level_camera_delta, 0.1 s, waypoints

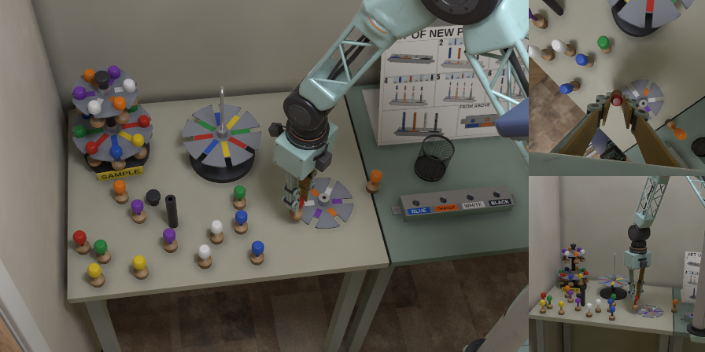R 143 1407 910, 1 100 -1, 64 1 77, 28. Camera 2296, 4 82 57, 100 -5 0

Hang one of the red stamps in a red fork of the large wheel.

R447485582501500501498
